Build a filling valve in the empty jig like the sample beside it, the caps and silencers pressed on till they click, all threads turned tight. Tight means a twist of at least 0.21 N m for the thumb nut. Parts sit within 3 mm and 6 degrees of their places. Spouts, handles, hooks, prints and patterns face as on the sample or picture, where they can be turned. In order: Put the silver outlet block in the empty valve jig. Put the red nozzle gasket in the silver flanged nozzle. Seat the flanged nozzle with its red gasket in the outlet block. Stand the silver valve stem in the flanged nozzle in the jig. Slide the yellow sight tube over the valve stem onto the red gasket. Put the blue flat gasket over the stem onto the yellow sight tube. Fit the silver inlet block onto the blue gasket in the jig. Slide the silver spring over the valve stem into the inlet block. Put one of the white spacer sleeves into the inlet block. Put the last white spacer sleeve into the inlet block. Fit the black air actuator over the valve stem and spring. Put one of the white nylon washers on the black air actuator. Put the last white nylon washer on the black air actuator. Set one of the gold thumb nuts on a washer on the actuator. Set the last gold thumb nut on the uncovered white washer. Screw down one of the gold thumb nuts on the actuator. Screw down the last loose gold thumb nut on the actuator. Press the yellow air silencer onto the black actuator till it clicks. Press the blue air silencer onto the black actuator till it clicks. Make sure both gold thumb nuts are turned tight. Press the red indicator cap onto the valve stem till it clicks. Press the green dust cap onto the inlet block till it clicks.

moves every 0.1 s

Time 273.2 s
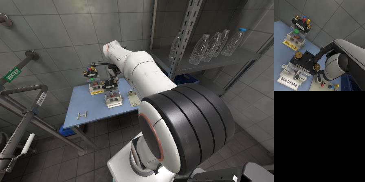C545 R457606393500600500470500595006t502547677i540584678m509563599r486558588l469558579e515531270

Rt506510499i496490498
Rt510511499i494489497
Rt510506500i495493498
hold
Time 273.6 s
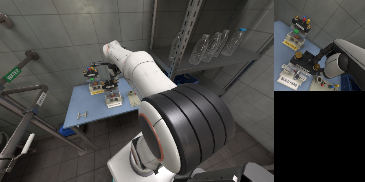C545 R457606393500600500470500595000t505551677i538579678m509563599r486558588l469558579e515531270

Rt511505499i495494497
Rt512506498i494494497
Rt513506497i493494496
Rt513507497i492493496
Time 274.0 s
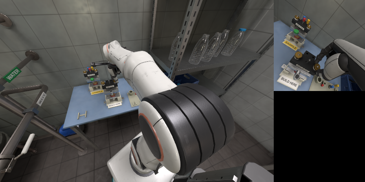C545 R457606393500600500470500595006t510546677i533583679m509563599r486558588l469558579e515531270

Rt513509497i493492496
Rt512510497i494490497
Rt510512497
R500499499t503499500i497501500
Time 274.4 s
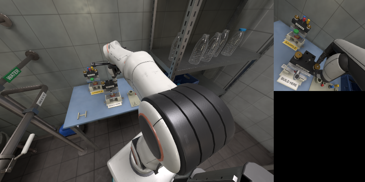C545 R457606393500600500470500595011t520543677i523586678m509563599r486558588l469558579e515531270

Rt501496500i499504500
Rt500496500i500504500
Rt495498500i505502500
Rt488502500i512499500
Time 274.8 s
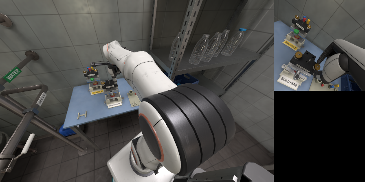C545 R457606393500600500470500595017t520539677i523590678m510563599r486558588l469558579e515531270

Rt483507500i516494500
Rt486509500i514492500
Rt494509499i505492499
Rt504510499i498490498
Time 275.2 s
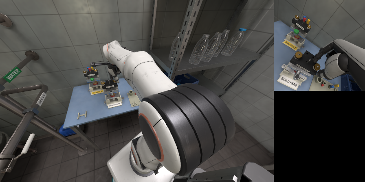C545 R457606393500600500470500595004t502548677i541582678m509563599r486558588l469558579e515531270

Rt509511499i494489497
Rt510507500i495492498
Rt510506500i495493498
Rt510506499i495493497
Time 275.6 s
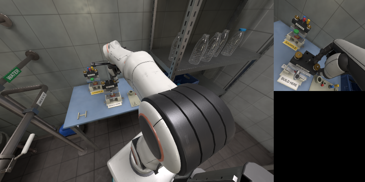C545 R457606393500600500470500595000t505550677i538580678m509563599r486558588l469558579e515531270

Rt511506498i494493497
Rt512506498i493493497
Rt513507498i493493497
Rt513508497i493492496
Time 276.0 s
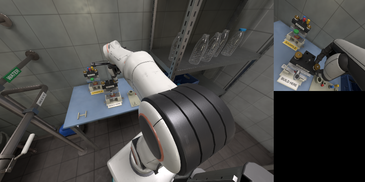C545 R457606393500600500470500595007t512545677i531584679m509563599r486558588l469558579e515531270

Rt512510497i494491496
Rt510511497i495490497
Rt504500500i496501500
Rt502497500i498503500
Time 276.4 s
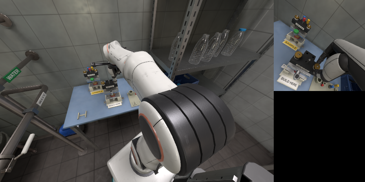C545 R457606393500600500470500595011t520543677i522587679m509563599r486558588l469558579e515531270

Rt501495499i500504499
Rt498497499i503503499
Rt490500500i509500500
Rt484505500i514496500
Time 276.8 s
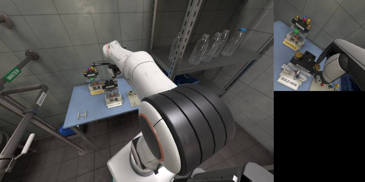C545 R457606393500600500470500595017t517539676i526591678m509563599r486558588l469558579e515531270

Rt484509500i515492500
Rt491509500i509492500
Rt500510499i501491499
Rt507511499i495489498
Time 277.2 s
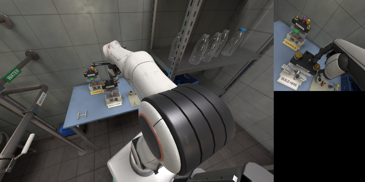C545 R457606393500600500470500595001t503550676i540581678m509563599r486558588l469558579e515531270

Rt509510499i494489497
Rt510506500i495493498
Ri495493498
Rt511506499i494494497
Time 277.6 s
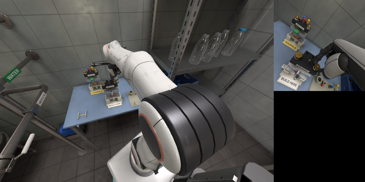C545 R457606393500600500470500595001t506550677i537580679m509563599r486558588l469558579e515531270

Rt512506498i494494496
Rt512507497i493493496
Rt513508497i493492497
Rt512509497i493491497
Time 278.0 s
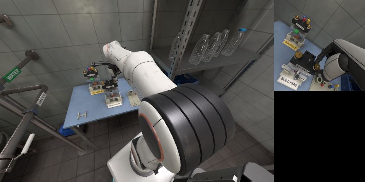C545 R457606393500600500470500595008t513545677i529585678m509563599r486558588l469558579e515531270

Rt511510497i495490497
Rt509511497i497490497
Rt503499500i498502500
Rt501496500i499505500
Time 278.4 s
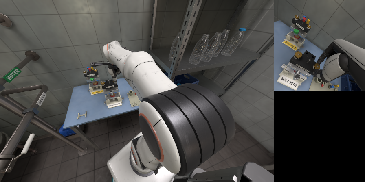C545 R457606393500600500470500595012t521543677i522587679m509563599r486558588l469558579e515531270

Rt500496500i501504500
Rt494498500i506502500
Rt487503500i513497500
Rt483508500i516493500
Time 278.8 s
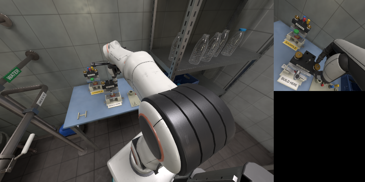C545 R457606393500600500470500595016t514540677i530590679m509563599r486558588l469558579e515531270

R501500500t487510499i511491499
Rt496509499i504492499
Rt505510499i497490498
Rt509510499i494489497
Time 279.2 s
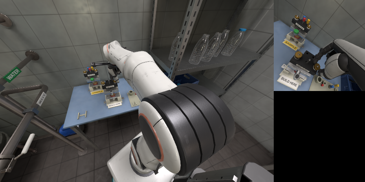C545 R457606393500600500470500595000t504551676i540579678m509563599r486558588l469558579e515531270

Rt510506500i495492498
Ri495493498
Rt510505499i494493497
Rt511506499i494493497
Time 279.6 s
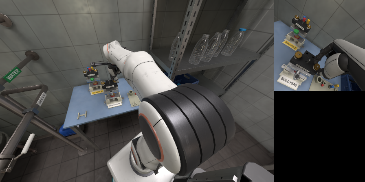C545 R457606393500600500470500595002t507550677i536581679m509563599r486558588l469558579e515531270

Rt512506498i493493496
Rt513507497i493493496
Rt513508497i493492496
Rt512510497i494490497
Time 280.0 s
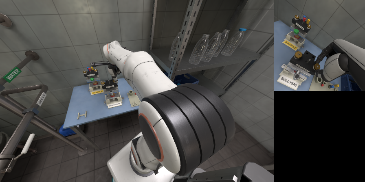C545 R457606393500600500470500595009t515544677i528586678m509563599r486558588l469558579e515531270

Ri496490497
Rt504499500i497501500
Rt502497500i499503500
Rt501496500i500504500
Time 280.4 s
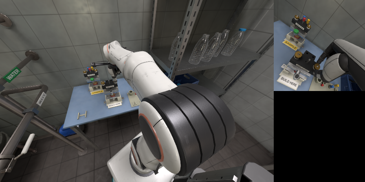C545 R457606393500600500470500595013t520542677i522588679m509563599r486558588l469558579e515531270

Rt497497500i504503500
R500500500t489501500i510500500
Rt484506500i515495500
Rt485509500i514491500
